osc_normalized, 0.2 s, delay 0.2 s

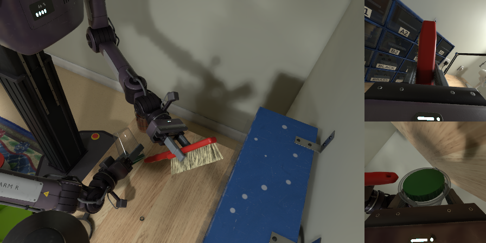R 409 -79 816, 1 98 -18, -64 -13 -76, 77. L 599 -88 955, 87 -49 -2, -42 -77 48, 36. Camera 718 -450 1546, -23 60 -77, 90 44 7

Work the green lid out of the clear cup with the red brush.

[0.000, 0.000, 0.000, 0.000, 0.000, 0.000, -0.33, -0.006, -0.004, -0.010, 0.000, 0.000, 0.000, 0.53]
